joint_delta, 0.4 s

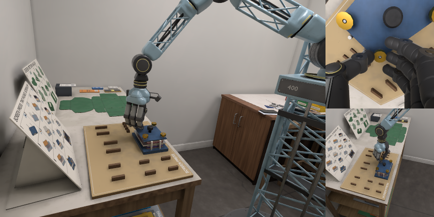R joints 59 59 21 90 -31 36 -57, 581 -513 93, 1 0 -100, 82 57 0, 20, tips 0 -22 175, 30 17 177, 0 21 178, -30 18 177. Torso joints 715. Camera 1022 241 472, -58 -75 -32, -81 58 9

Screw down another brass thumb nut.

R429483397498647477879485t500505498i500500500m500494498r500500500
